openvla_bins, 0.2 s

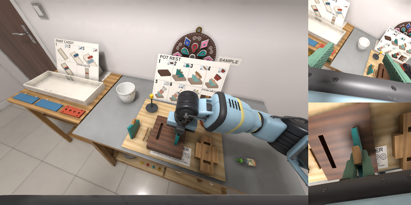R 113 137 534, 3 62 78, 95 22 -21, 12. L -359 -87 177, 13 -29 95, 99 -3 -14, 110. Base. Head 0 47. Camera 1345, 0 -68 -73

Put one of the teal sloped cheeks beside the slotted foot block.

128 130 131 128 128 128 0 128 128 128 128 128 128 255 128 128 128 128 128
